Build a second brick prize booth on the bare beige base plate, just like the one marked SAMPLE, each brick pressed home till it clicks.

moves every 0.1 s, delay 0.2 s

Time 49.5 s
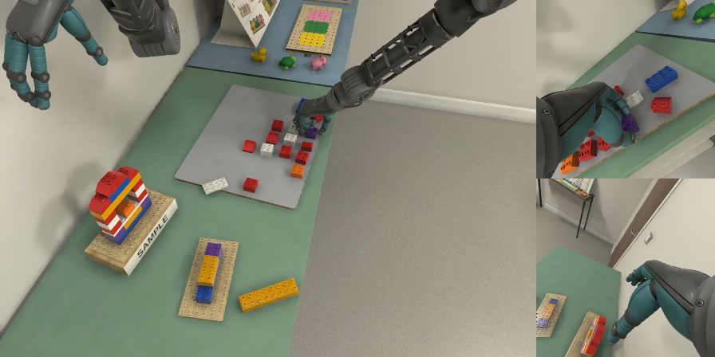C550 R423582367500600500454500411096t515488623i521606624m504606625r487607622e434606441 L528693461500600500595501469032t515477624i524431626m506430625r490460566e599572431

Lt500502500i500501499m500505500
Lt501486497i499507498m500505498r500500499
L501499499t503469490i498514495m499511495r500500497
L500495499t505457482i497520493m499517492
L499488499t505460483m499518492r500500497
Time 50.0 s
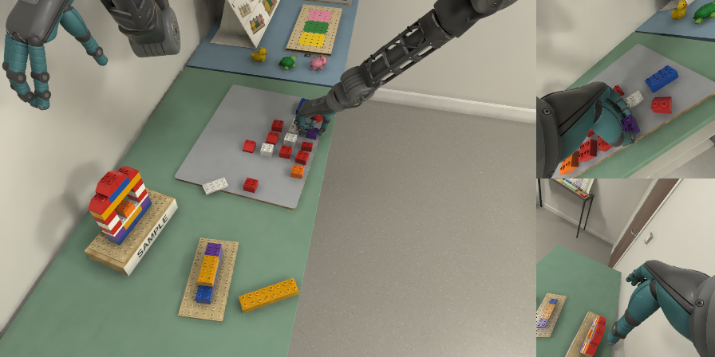C550 R423582367500600500454500411096t515488623i521606624m504606625r487607622e434606441 L528693461500600501595500469027t515477624i524435625m507434625r490460565e599572431

L498481496t505460483i497522492m499519491r500500497
L494476490
L486480475499499500500r500500497
L479487462
L474493454500499500500t506460482r500499497e501510479
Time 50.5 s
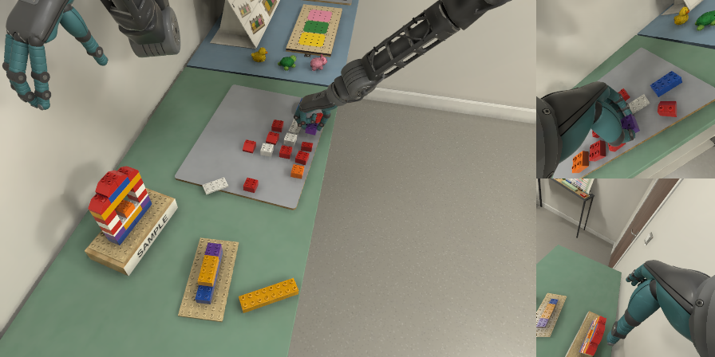C550 R424582367500600500454500411096t515488623i521606624m504606625r487607622e434606441 L527686459500600501595501469025t514475624i525435625m506434625r490460561e602568432

L473496452500498500500e498514477
L473497452500498500500e496516476
L473498452500498500500r500499498
L473498451500497500500
L474498452500497500500
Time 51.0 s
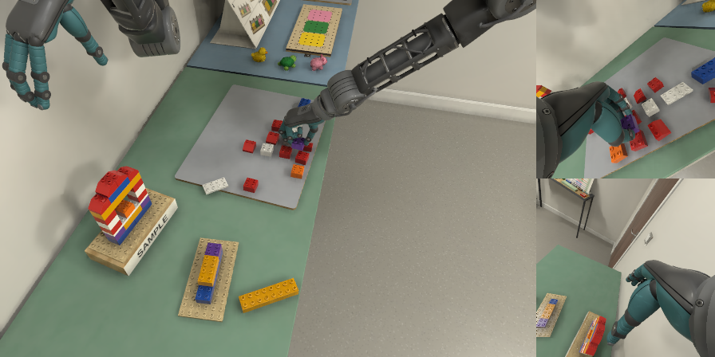C550 R423582367500600500454500411096t515488623i521606624m504606625r487607622e434606442 L514682434500600500596500472025t514475624i525435625m506434625r490459557e602574419

L474498453500498500500
L473498452500498500500
L473498452500497500500
L474498452
L474498452500498501500e483516478
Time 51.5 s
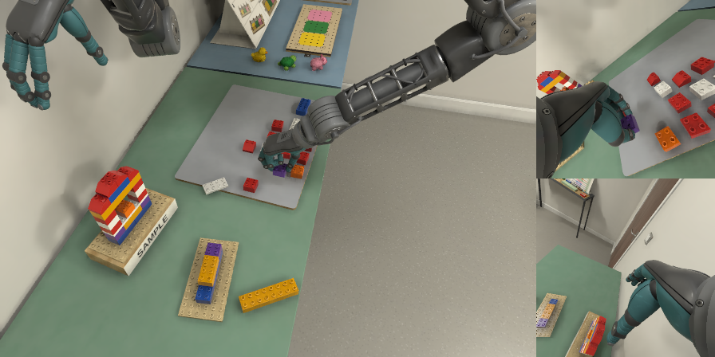C550 R423582367500600500454500411096t515488623i521606624m504606625r487607622e434606442 L502681411500600500597500476025t514475624i525435625m506434625r490458556e598581407

L473498451500497501500e481516479
L473498453500497500500e479515479
L473498452500498500500e477514477
L474498452500498500500
L474498452500497500500
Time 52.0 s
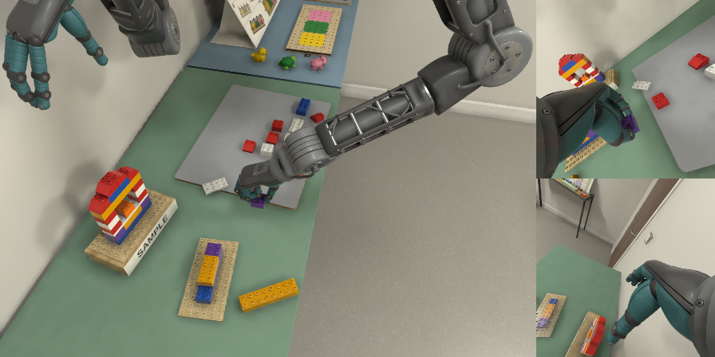C550 R423582367500600500454500411096t515488623i521606624m504606625r487607622e434606441 L489680385500600500598500481025t514475624i525435625m506434625r490458556e589590395

L473498452500497500500t507460482r500499500
L473498452
L473497452499498500500
L474498452499497500500
L474499454
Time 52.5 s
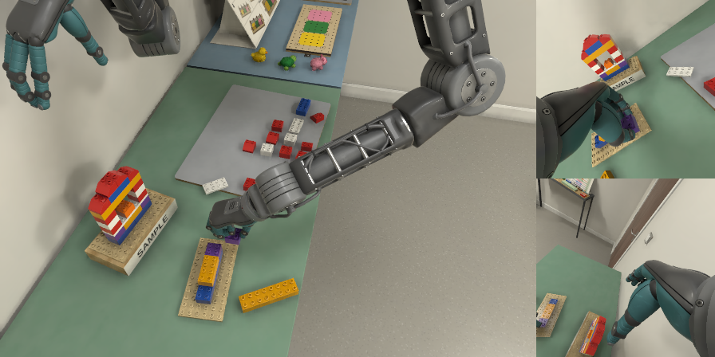C550 R423582367500600500454500411096t515488623i521606624m504606625r487607622e434606442 L474680357500600500599500484025t515475624i525435625m506434625r490457556e572597379

L476501456500499500500
L481506464
L486512475
L493514488
L497511496
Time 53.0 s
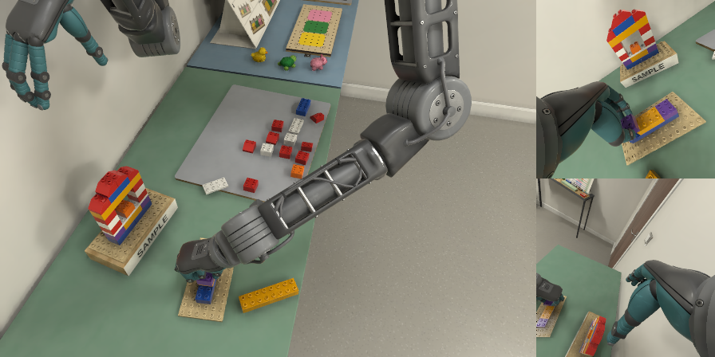C550 R423582366500600500454500411096t515488623i521606624m504606625r487607622e434606442 L463681335500600500599500487025t515475624i525435625m506434625r490457556e556599369

L501506500
L500502501
hold
hold
Li495523492
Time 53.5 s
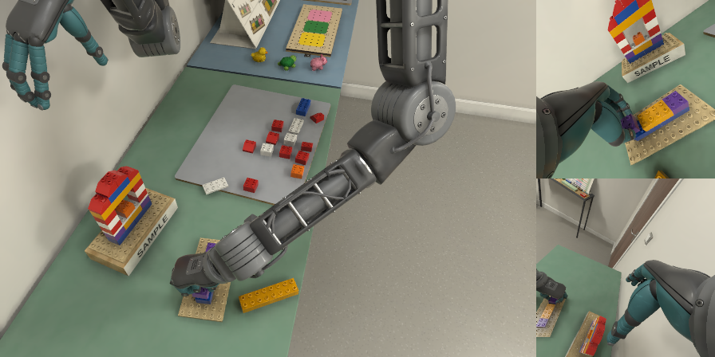C550 R423582367500600500454500411096t515488623i521606624m504606625r487607622e434606442 L462685333500600500599500487025t515475624i525435625m506434625r490457556e554599369

hold
hold
L501505501501498500500
L501509503502497500500
L501510503
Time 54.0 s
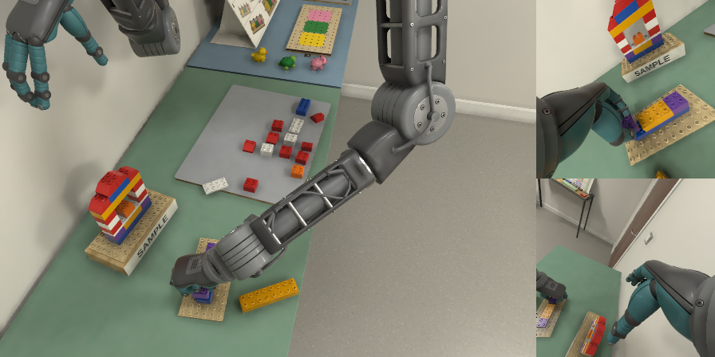C550 R423582367500600500454500411096t515488623i521606624m504606625r487607622e434606442 L462685333500600500599500488025t517474624i522434626m505435625r490457556e554599369

L500507501501499500500
L500505500
L500504500
L501506501t503460482i499524491m500518492
L502509502
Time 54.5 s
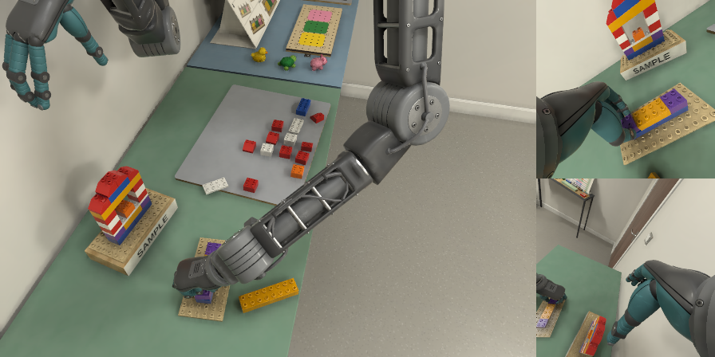C550 R423582367500600500454500411096t515488623i521606624m504606625r487607622e434606442 L462689334500600502600500490025t517474624i522434626m505435625r490457556e552600370

L503511503
L504512504
hold
hold
L503505502500503499500
L501499501500506499500
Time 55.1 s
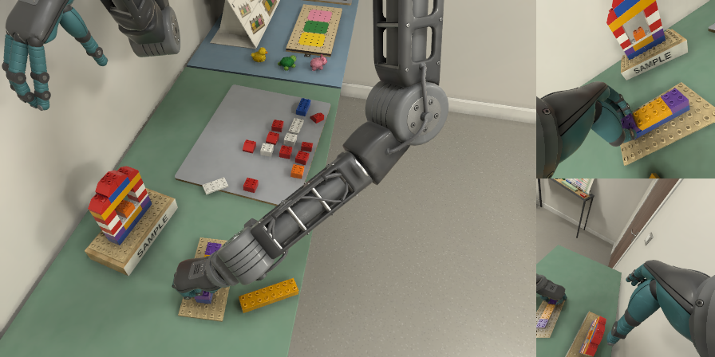C550 R423582366500600500454500411096t515488623i521606624m504606625r487607622e434606442 L461689333499600502600501491025t517475624i525435626m507435624r490457556e552600370

L500499500500505500500
L500499500i495521491m498519491
L500500501500501500500
L500501501
hold
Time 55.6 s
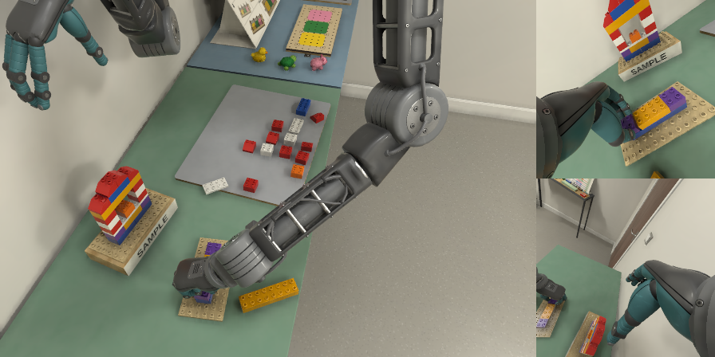C550 R423582367500600500454500411096t515488623i521606624m504606625r487607622e434606442 L462689333500600502599500485025t515475624i524435626m506434625r490457556e551600369

L500502500
L501505501
L502509501
L503510502
L504511502
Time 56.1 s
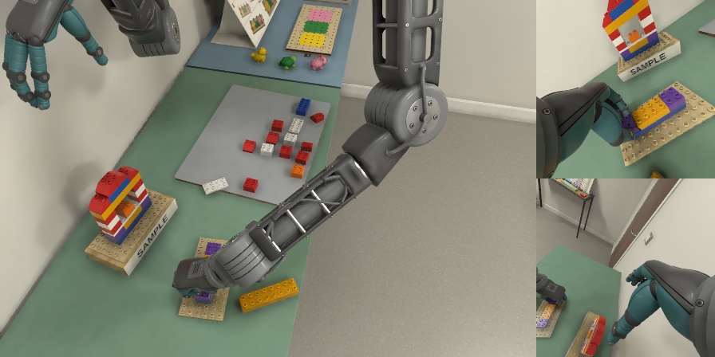C550 R424582367500600500454500411096t515488623i521606624m504606625r487607622e434606442 L462689334500600502599500484025t515475624i522435625m505435625r490457556e551600369

L504512503
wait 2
L502504501
L501497500
L500497500
L500498501
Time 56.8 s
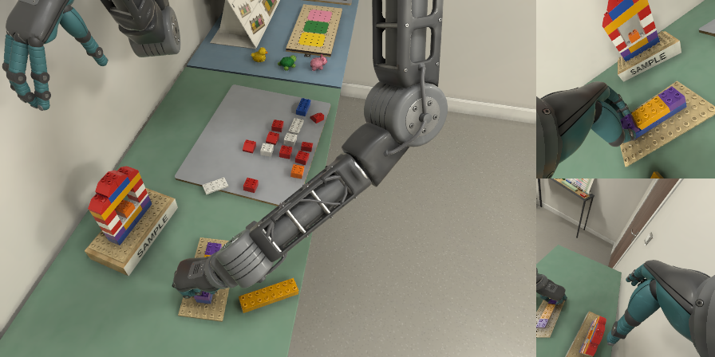C550 R423582367500600500454500411096t515488623i521606624m504606625r487607622e434606442 L462689334500600502599500484025t515475624i522435625m505435624r490457556e551600369

L499500501
L500502501
L500503500
L500503500
L501506501
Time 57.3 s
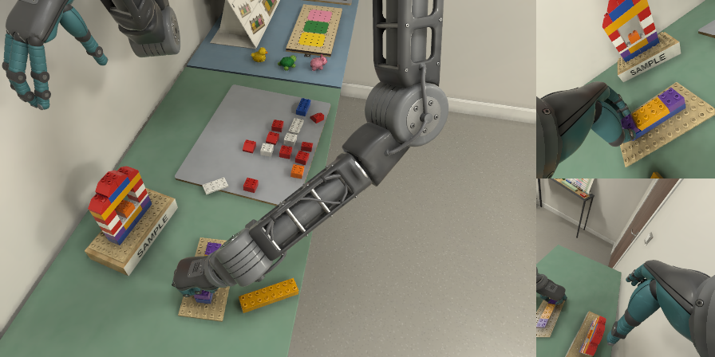C550 R423582367500600500454500411096t515488623i521606624m504606625r487607622e434606441 L462689334500600502599500484025t515475624i522435625m505435624r490457556e551600369

L502509502
L503511503
L504512503
L504512503
hold
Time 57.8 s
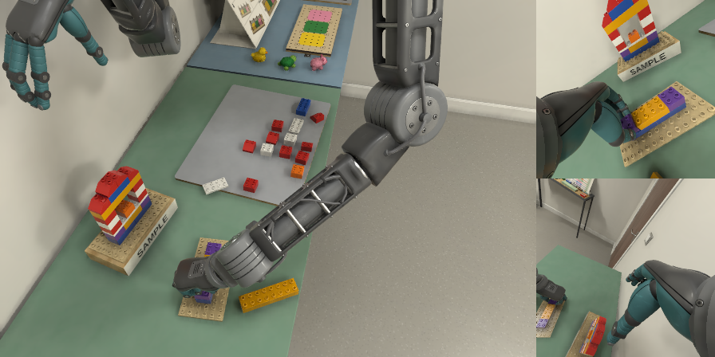C550 R424582366500600500454500411096t515488623i521606624m504606625r487607622e434606442 L462689334500600502599501485025t516475624i522435625m505436624r490457556e551600369

hold
L502505502
L501500500501501499500
L500499500
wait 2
L500501500
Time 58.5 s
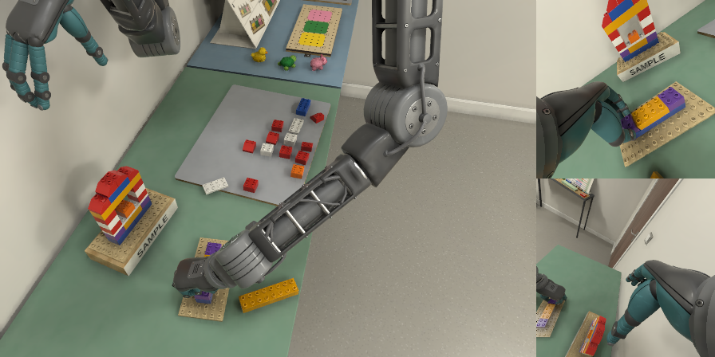C550 R423582367500600500454500411096t515488623i521606624m504606625r487607622e434606442 L462689334500600503599500484025t515475624i522435625m505435624r490457556e551600369

hold
L501501500
L501501501
hold
L500501501
L499501501
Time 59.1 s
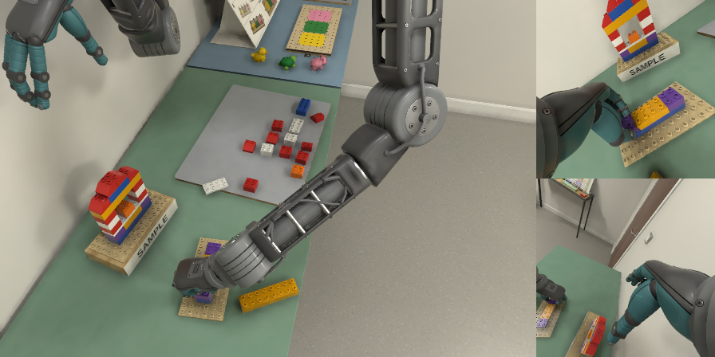C550 R423582367500600500454500411096t515488623i521606624m504606625r487607622e434606442 L462689334500600503599500484025t515475624i522435625m505435624r490457556e551600369

L498501500
hold
L500501499
L501502500
L502505501
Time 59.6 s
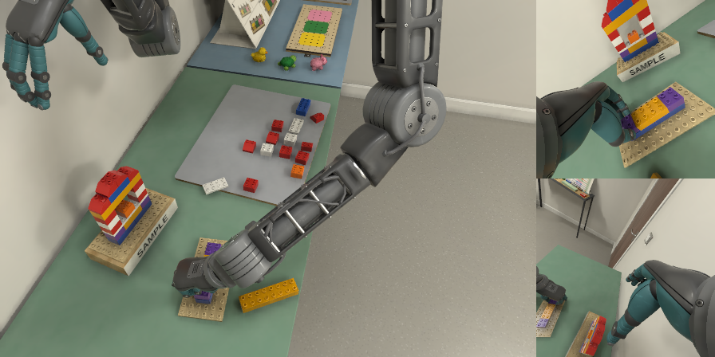C550 R423582367500600500454500411096t515488623i521606624m504606625r487607622e434606442 L461689334500600503599500484025t516475624i522435625m505435624r490457556e550600369

L503508502
L504510502
L504510502
hold
hold
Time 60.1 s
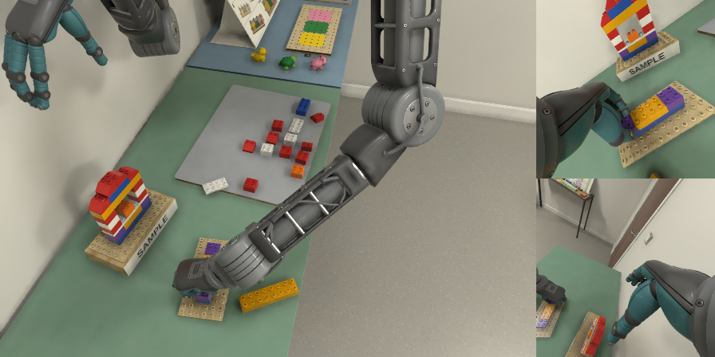C550 R423582366500600500454500411096t515488623i521606624m504606625r487607622e434606442 L461690334500600503599501484025t515475624i522435625m505435624r490457556e550600369

L503504501t503469489i499517495m501514495
L501501500t501489498i500506499m500505499
L500501500t500501500i500499500m500499500
L500500500t500503500i499497500m499497500
L501495500t500504500i499495500m499495500
L501488502t500506500i500492500m500491500r500502504
